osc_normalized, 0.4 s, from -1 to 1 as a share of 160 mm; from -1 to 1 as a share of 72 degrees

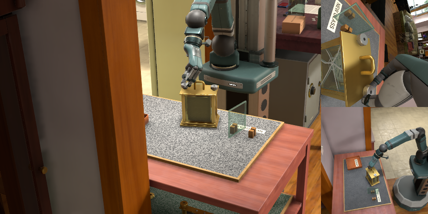R 628 191 165, 33 -34 -88, 57 82 -10, 9, tips 16 30 124, 15 63 126, 7 44 63. Base. Camera 2008 1218 897, -69 -58 -43, -62 78 -5

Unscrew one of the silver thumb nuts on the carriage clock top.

[0.005, 0.003, -0.002, 0.048, 0.055, -0.090, 0.78, -0.002, -0.106, 0.026, -0.016, 0.103, 0.028, 0.001, -0.003, 0.001, 0.000, 0.000, 0.000]
